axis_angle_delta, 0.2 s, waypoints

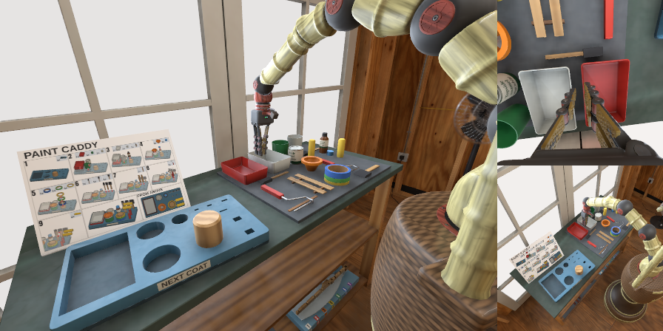R 749 212 963, -3 6 -100, -33 94 7, 18. Base. Camera -153 516 1278, 89 -24 -38, -27 -96 -4

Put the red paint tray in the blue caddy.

position: 2.3 2.3 -1.6; rotation: 0.25 -0.37 0.90 2.2
